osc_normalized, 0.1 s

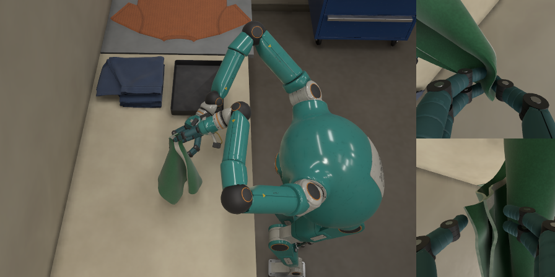R 552 68 207, 46 80 -38, -88 48 -6, 45, tips 0 -32 146, 12 30 146, -12 30 147. L 534 126 367, 85 23 -48, 22 67 71, 1, tips 0 11 147, 12 -7 147, -12 -7 147. Base. Camera 306 1023 1651, 8 -58 -81, -99 -14 0

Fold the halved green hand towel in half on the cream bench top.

[0.001, 0.004, 0.000, 0.004, -0.006, -0.007, 0.29, 0.000, 0.013, 0.000, 0.000, -0.009, 0.001, 0.000, -0.008, 0.001, 0.000, 0.000, 0.000, 0.000, 0.000, 0.000, 1.00, 0.000, 0.000, 0.000, 0.000, 0.000, 0.000, 0.000, 0.000, 0.000, 0.000, 0.000, 0.000]
